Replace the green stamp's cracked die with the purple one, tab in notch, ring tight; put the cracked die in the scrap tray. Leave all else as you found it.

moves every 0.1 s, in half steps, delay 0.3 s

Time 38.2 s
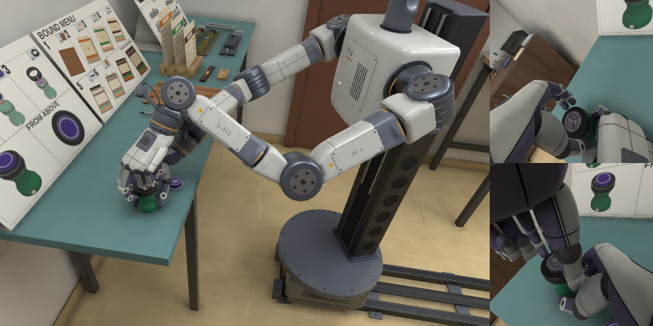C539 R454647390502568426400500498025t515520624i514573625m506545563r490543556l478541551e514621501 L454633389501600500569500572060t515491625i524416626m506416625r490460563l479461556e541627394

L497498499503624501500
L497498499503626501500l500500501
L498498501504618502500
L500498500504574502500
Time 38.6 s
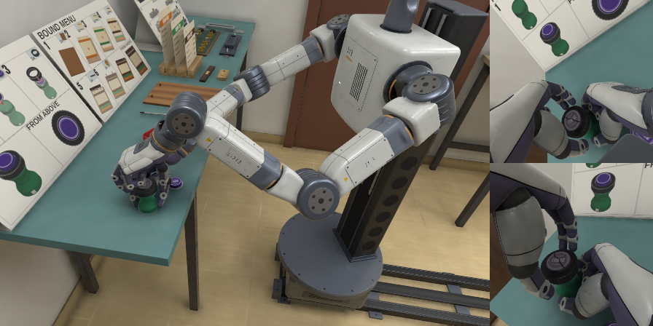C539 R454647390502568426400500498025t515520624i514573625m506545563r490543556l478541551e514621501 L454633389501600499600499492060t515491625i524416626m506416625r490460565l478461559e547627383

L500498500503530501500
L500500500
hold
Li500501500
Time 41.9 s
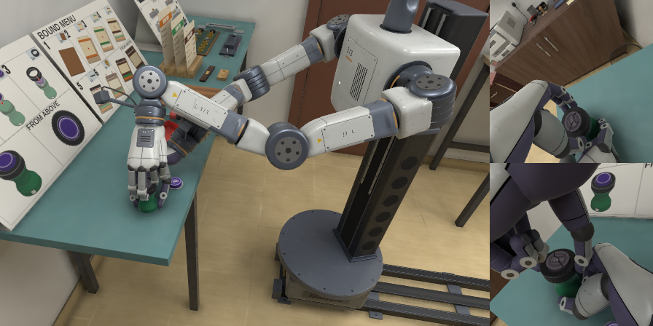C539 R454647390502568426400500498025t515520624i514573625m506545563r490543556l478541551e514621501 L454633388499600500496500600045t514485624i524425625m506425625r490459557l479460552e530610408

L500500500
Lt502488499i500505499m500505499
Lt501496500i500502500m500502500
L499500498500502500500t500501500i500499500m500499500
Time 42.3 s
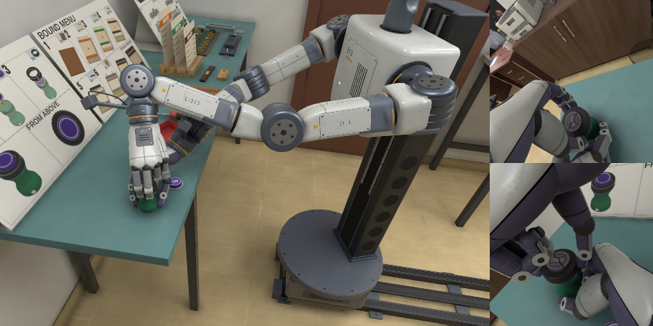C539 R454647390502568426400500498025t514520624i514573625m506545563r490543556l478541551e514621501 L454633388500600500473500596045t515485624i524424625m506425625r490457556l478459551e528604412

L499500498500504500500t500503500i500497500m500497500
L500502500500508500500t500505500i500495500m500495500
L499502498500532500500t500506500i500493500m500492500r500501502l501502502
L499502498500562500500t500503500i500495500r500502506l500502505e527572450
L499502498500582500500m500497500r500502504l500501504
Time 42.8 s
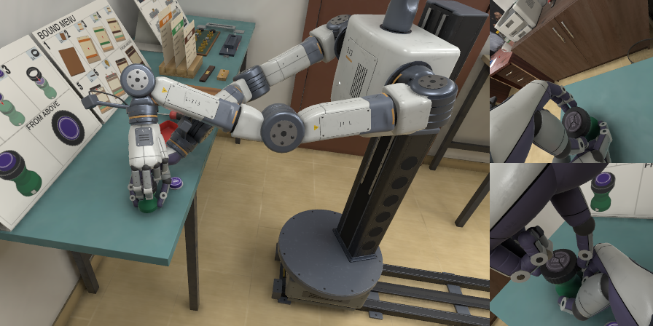C539 R454647390502568426400500498025t514520624i514573625m506545563r490543556l478541551e514621501 L454633388500600500475500597050t515488624i524422625m506422626r490457556l478459551e528604412

L500502500500598500500t500499500r500503504l500500503
L500502500502614499500r500502504l500499503e550566425
L500500500500624500500e553546411
L500500500501624502500l500500502
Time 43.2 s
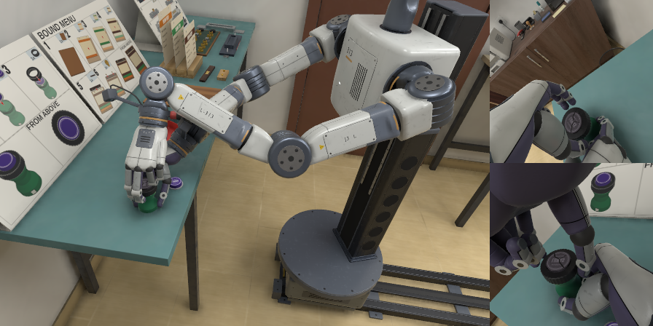C539 R454647390502568426400500498025t514520624i514573625m506545563r490543556l478541551e514621501 L454633388500600500520500598060t515491624i524416625m506416626r490459560l478460555e533616404

L500500500503624501500r500499502
L498498501503624501500l501500501
L497498499503624501500l501500501
L497498499503624501500
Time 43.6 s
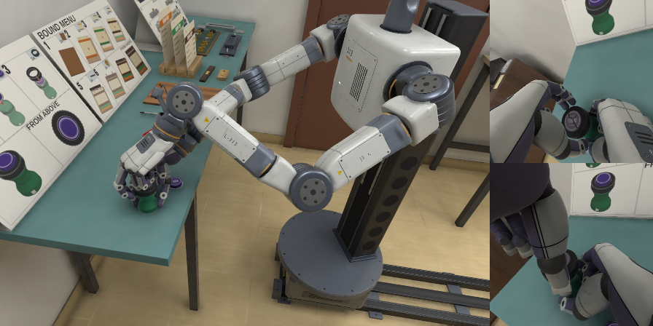C539 R454647390502568426400500498025t514520624i514573625m506545563r490543556l478541551e514621501 L454633389501600500582500557059t515491624i524416625m506416626r490461564l478460558e544627388

L499498498503624501500l500501501
L498498501504618502500
L498496501504580502500e473440504
hold
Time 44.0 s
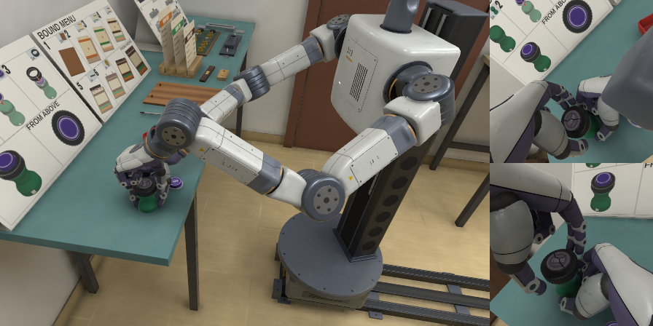C539 R454647390502568426400500498025t514520624i514573625m506545563r490543556l478541551e514621501 L454633389501600499596498472059t515491624i524416625m506416626r490460566l479460559e547624379

hold
hold
L499500498500500500500
hold
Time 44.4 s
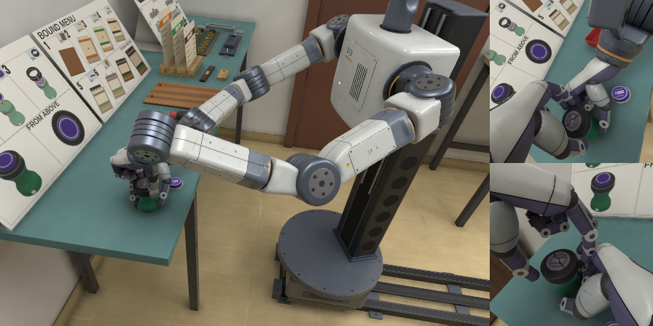C539 R454647390502567426400500498025t514520624i514573625m506545563r490543556l478541551e514622501 L454633389500600500565500424059t515491624i524417625m506416626r490460566l479461560e542613378

Li500499500
Lt500489500i500511500m500511500
L498502501500498500500t500488500i500512500m500512500
L498502501500494500500t500489500i500512500m500513500
L500502500500490500500t500498500i500501500m500501499
L499502498500468500500t501490498i499502499m500503498r500500499l500500499
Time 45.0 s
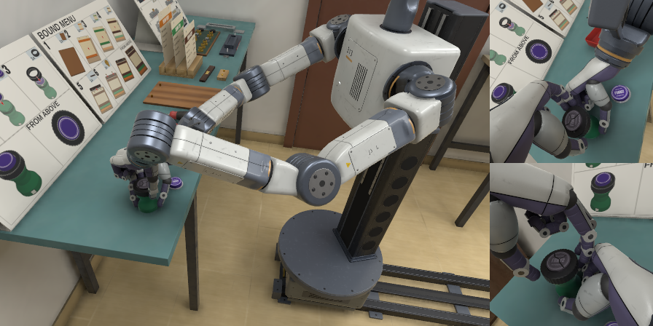C539 R454647390502567426400500498025t514520624i514573625m506545563r490543556l478541551e514622501 L454633389500600500565500424049t515486625i524422626m506422626r490460566l479461560e542613378

L499502498499428498500t502483497i499505498m500505497r500500497l501500497
L499500498499398498500t503481497i499508499m500508498
L500498500500386500500i499510499m500509498r500500497l501499497
Rt503536488 L498498501501384502500t502482497r500500497l501500497
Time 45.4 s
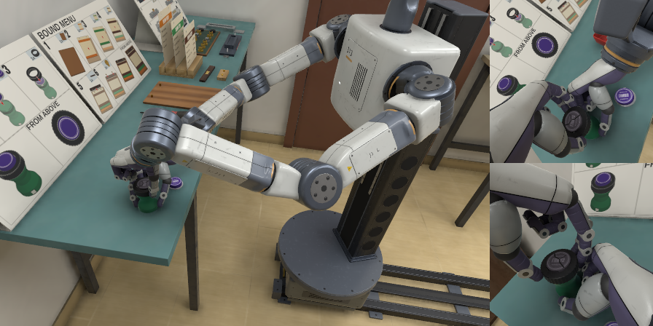C539 R454647390502568426400500498025t514520624i514573625m506545563r490543556l478541551e514621501 L454633389500600500577500437046t514485624i524424625m506424625r490460565l478461559e543615378

L498498501501384502500l500500498
L497498499500382500500r500500497l500500498
L499496498499382498500
L498496501499384498500r500499497l500499498
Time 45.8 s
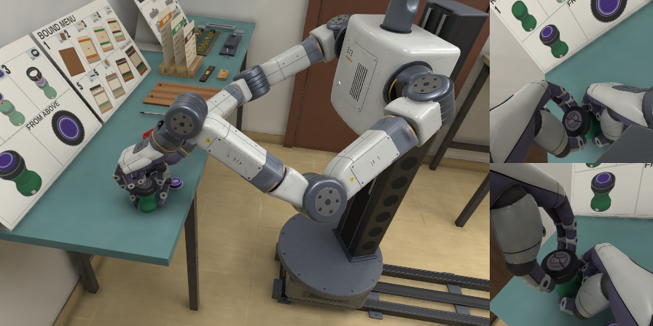C539 R454647390502568426400500498025t514520624i514573625m506545563r490543556l478541551e514621501 L454633389500600500599500512045t515484624i524424626m506424625r490460561l479461555e548625378

L498496501499382498500
L500496500499392498500
L500496500499408498500r499499499l500499499
L499498498499422498500e462444572
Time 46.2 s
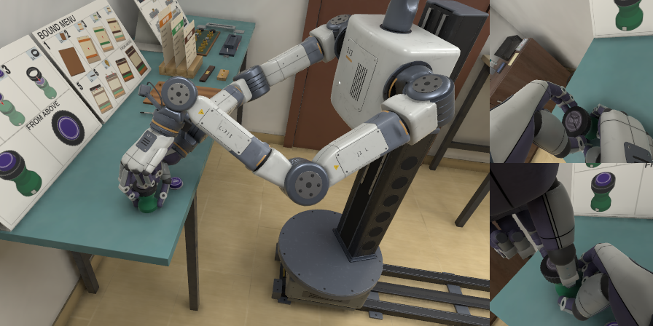C539 R454647390502568426400500498025t514520624i514573625m506545563r490543556l478541551e514621501 L454633389500600501558499581045t515484624i524424626m506424625r491460558l479460553e541624389

L500498500499434498500e468448577
L502502503499460498500r500499499l500499499
hold
hold
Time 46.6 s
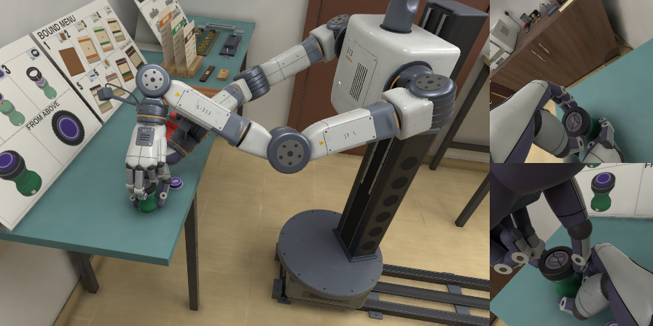C539 R454647390502568426400500498025t515520624i514573625m506545563r490543556l478541551e514621501 L454631388499600501498499600045t514484624i524424626m506424625r490459557l478459552e532613403

hold
Rt502535489i506465487 L498498501
Rt501517496i503482496 L499484498e496494515
Rt500499500i499500500 L501468494500504500500e496494519
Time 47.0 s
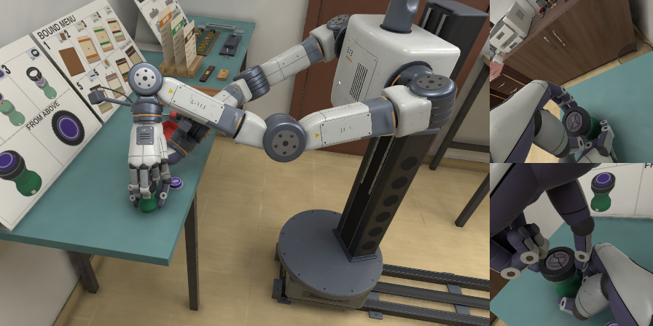C539 R454647390502568426400500498025t514520624i514573625m506545563r490543556l478541551e514621501 L454632388500600500486500599045t515484624i524424626m506424625r490458556l478458551e530610410

Rt499497500i497502500 L505462482500524500500e504514492
Rt499496500i498504500 L510466469500544500500e517538454
Rt500490500i499510500m500499503r500499502l500499502 L516482455500560500500e529556432
Rt500490500i500511499m500500506r500497504l500499503 L516498453500566500500
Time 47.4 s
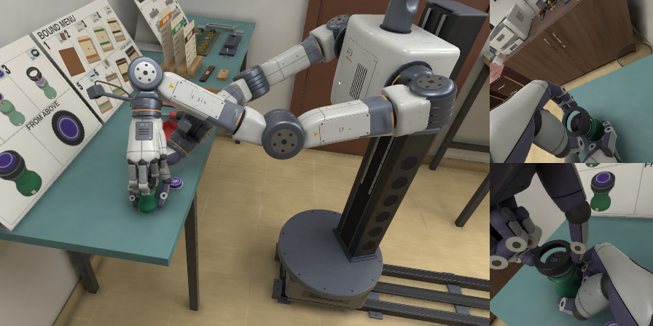C539 R454648390502568426400500498027t515518624i515574626m506545563r490543556l478541551e514622501 L454627388500600500489500599045t515484624i524424626m506424625r490458556l478458551e529609412

Ri500511499m500500506r500498506l501497504 L517514450500568500500
R500498500t500499500m500500506r500499504l501499505e493490504 L516528453500566500500
R500494500m500499505e492486506 L514554459500558500500
R500492500t500502500m500499505r500500504l500500504e492484506 L511578466500546500500
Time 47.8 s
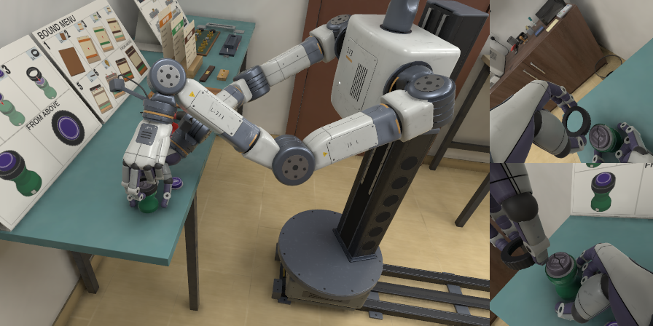C539 R454648390502568426400500498040t515509624i515584625m506545567r490541559l478540553e514622501 L457624379500600500532500595045t515484624i524424626m506424625r490458556l478458551e535618401

R500494500t500509500i501491501m500499502e492484506 L507584478500528500500
R498494501t500502500i501495500m500500501r500500503e492486506 L505574489500514500500
R498494504t500509500i501490500m500500499r500500501l501500500e493488507 L502558499
R499496506t500497500i500501500m500500501r500500501l501500500e492488510 L500540500
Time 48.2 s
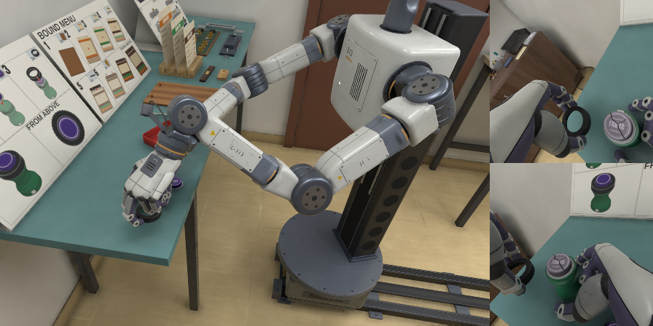C539 R454647390502568426400500498041t515509624i515588625m506544574r490540564l478539558e513619501 L460637371500600500565500576045t515484624i524424626m506424625r490458556l478458551e545631390

R500496507e492488513 L500520500500500500500
R501496512m500500501e491490516
R500494522e490494528
R499490534
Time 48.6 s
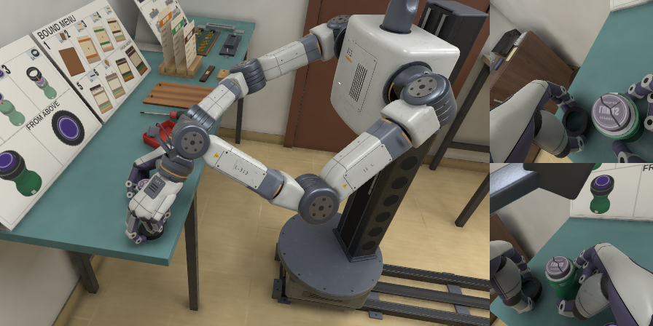C539 R454646391502568426400500498033t515514624i515581625m506543574r490540566l479539559e511617503 L460647370500600500568500574045t515484624i524424626m506425625r490458556l478458551e550638390

R498484550
R497478563
R496476565
R498476562e489492566
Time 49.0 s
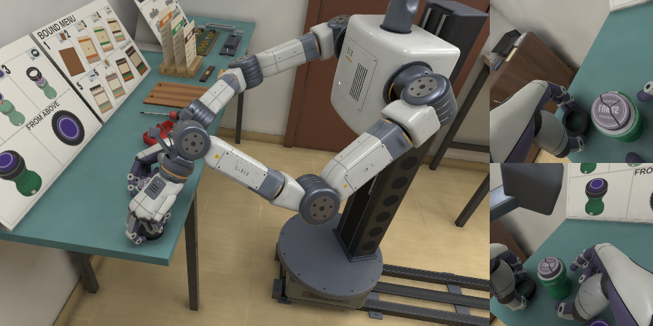C539 R454644396501568426400500498038t515511624i515583625m506543574r490540566l479539559e509615508 L460647370500600500568500573045t515484624i524424626m506425625r490458556l478458551e551638389

R500480550e491490554
R500484539e494490541
R499492520
hold
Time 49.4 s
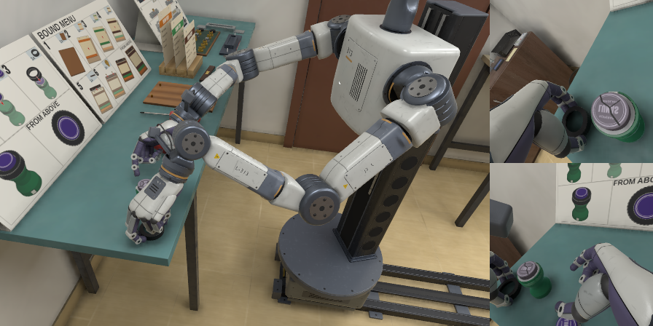C539 R453639409501568426400500498038t515511624i515583625m506543574r490540566l479539559e507615522 L460647370500600500568500573045t515484624i524424626m506425625r490458556l478458551e551638389

hold
hold
L500502500t501491499i499505499m500504499
Lt499500500i500501500m500501500
Lt500502500i500498500m500498500
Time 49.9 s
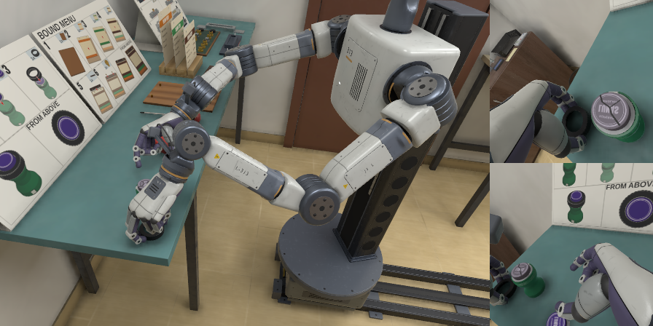C539 R453637413502568426400500498038t515511624i515583625m506543574r490540566l479539559e506614527 L460647370500600500568500574046t515485624i524424626m506424625r490458556l478458551e551638389

L500498500t500504500i500495500m500495500
L500482500t500506500i500491500m500491500r500501502l500501501
L497460499501500502500t500505500m500492500r500503503l501502505
L498432504503498505500t500502500i500496500m500496500r500501506l500501503
L498416511508496509500t500499500l501502505
L494414526519492521500i500501500r500501503l500501504e486474490
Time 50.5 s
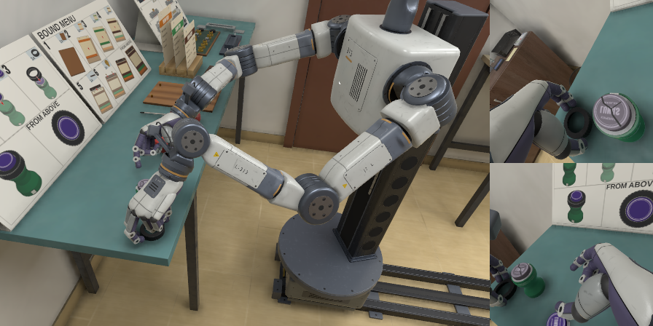C539 R453637413502568426400500498038t515511624i515583625m506543574r490540566l479539559e506614527 L460645370500600500568500574058t515490624i524417626m506418625r490459557l478458552e550637389

L489426541531488535500r500500502e502490484
L489452551538486545500r500500502l500500502e518520495
R500500500 L489480556540486548500r500500502e529544507
L490500553535486544500r500500502l501500501e537552509
